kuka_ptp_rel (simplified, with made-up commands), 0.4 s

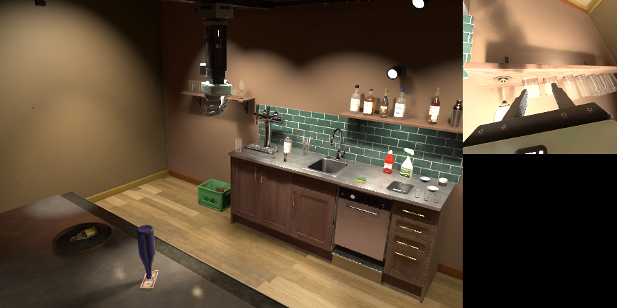R joints 4 25 27 20 29 -33 3, 769 -416 598, 73 -46 -50, 53 85 0, 56. Torso joints 492. Base. Camera -3093 1119 1213, 88 -36 -32, -38 -93 0

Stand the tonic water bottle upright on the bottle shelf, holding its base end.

SET_base({forward -4.9, left 72.1, turn_left 8.09})
